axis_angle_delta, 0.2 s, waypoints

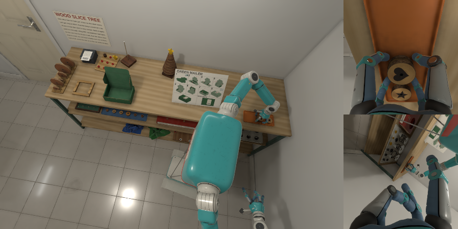R 344 -126 966, -9 88 -47, 19 48 86, 0, tips 0 23 84, 73 0 123, 0 12 125, -67 0 127. L 381 514 819, 0 0 -100, -81 59 0, 68, tips 0 40 123, 40 0 123, 0 -41 123, -42 0 123. Base. Camera -180 -367 2176, -10 43 -90, 95 32 5

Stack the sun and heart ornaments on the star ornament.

right position: 0.0 0.0 0.0; thumb: 0.0 0.0 0.1; index: 0.0 0.0 0.0; middle: 0.0 -0.5 -0.1; ring: 0.0 0.0 0.0
left position: 0.1 0.0 -0.2; rotation: -0.19 -0.78 0.59 0.1; gripper: 7.0; thumb: 0.0 0.1 0.0; index: 0.2 0.0 0.0; middle: 0.0 0.0 0.0; ring: 0.1 0.0 0.0
base: 0.0 0.0 0.0
